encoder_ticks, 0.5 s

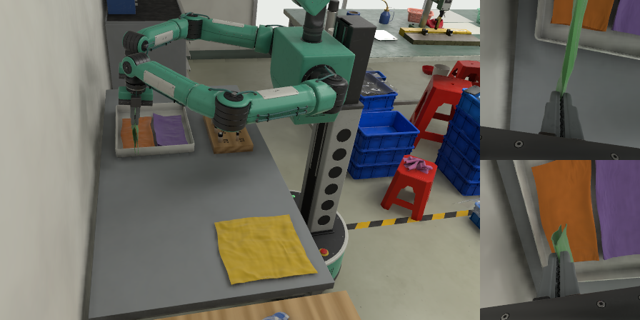R joints 96 21 -88 73 -92 92 -37, 719 -98 189, 11 -1 -99, -99 2 -11, 2. L joints 95 22 -86 72 -92 91 139, 724 107 188, 11 -2 -99, -99 2 -11, 2. Torso joints 566. Base. Camera 730 1433 938, -24 -79 -57, -97 25 6
3136,2287,1045,2879,1004,3091,1631,2,3125,2300,1064,2872,1005,3088,3630,2,566,0,0,2048

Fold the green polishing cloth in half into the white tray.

3131,2381,1044,2893,979,3066,1548,0,3125,2170,1055,2767,975,3063,3660,0,566,0,0,2048
